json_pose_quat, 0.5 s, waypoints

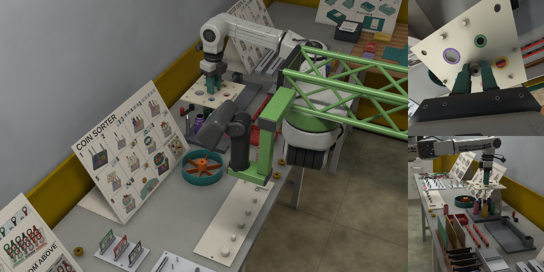R 757 -314 215, -1 0 -100, -28 -96 0, 24. Base. Camera 148 942 1098, 36 -70 -62, -89 -45 -1
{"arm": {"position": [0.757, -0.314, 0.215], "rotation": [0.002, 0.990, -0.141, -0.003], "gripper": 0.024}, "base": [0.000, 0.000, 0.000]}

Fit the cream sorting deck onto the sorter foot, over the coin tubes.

{"arm": {"position": [0.757, -0.313, 0.205], "rotation": [-0.001, 0.989, -0.145, 0.001], "gripper": 0.015}}
